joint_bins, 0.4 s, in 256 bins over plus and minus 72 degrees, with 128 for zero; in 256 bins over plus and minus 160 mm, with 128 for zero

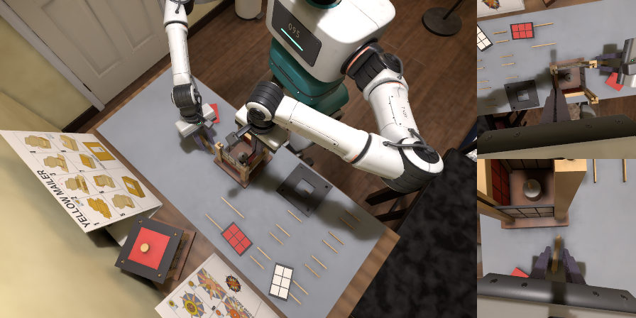R joints 97 12 -112 78 -72 62 -32, 500 12 26, -1 21 -98, 100 5 0, 32. L joints 117 46 -98 109 -69 95 76, 407 195 211, 0 0 -100, 24 -97 0, 3. Torso joints 373. Base. Camera 601 396 894, -18 -29 -94, -83 56 -1

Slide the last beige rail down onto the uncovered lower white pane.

127 128 128 128 128 128 128 64 128 128 128 128 128 128 128 0 128 128 128 128
